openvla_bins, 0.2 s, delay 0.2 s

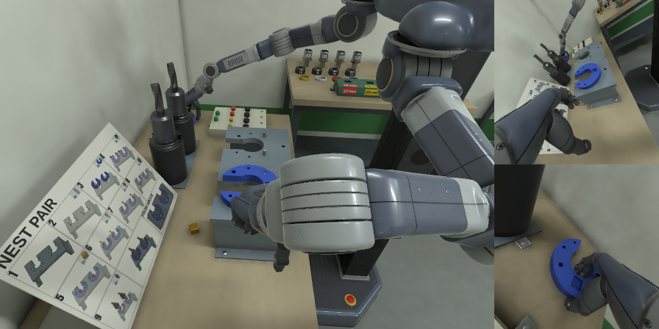R -256 -208 1237, -3 77 64, -98 11 -18, 45, tips 15 15 125, 23 75 126, 6 74 126, -10 40 66, -22 39 59. L 34 117 432, -3 77 64, 30 62 -73, 73, tips 14 -3 124, 24 -90 125, 6 -91 125, -10 -40 66, -21 -39 60. Base. Camera 656, 3 -77 -64

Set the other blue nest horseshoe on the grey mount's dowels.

128 128 128 128 128 128 63 130 142 124 127 122 126 128 119 125 128 129 126 129 128 127 128 128 128 128 128 128 193 128 128 128 128 128 128 128 128 128 128 128 128 128 128 128 128 128 128
